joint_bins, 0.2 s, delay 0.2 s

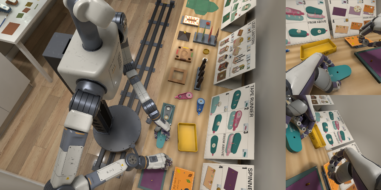R joints -21 68 -26 118 -45 -26 74, 437 -326 880, 55 -15 -82, 74 53 40, 20, tips 15 30 124, 24 64 125, 6 65 125, -10 42 56, -22 42 51. L joints 4 1 -54 94 -11 -48 68, 398 -170 815, -1 -56 -83, -100 5 -2, 30, tips 16 -15 124, 16 -77 125, 6 -45 63, -10 -43 56, -22 -42 51. Torso joints 794. Base. Camera 344 -465 1942, -9 44 -89, 98 19 0

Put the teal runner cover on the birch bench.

128 128 128 128 128 128 128 14 128 128 128 128 128 128 128 128 128 128 128 128 128 128 128 128 128 128 128 128 128 128 96 128 133 128 128 123 128 128 128 128 128 128 128 128 128 128 128 128 128 128
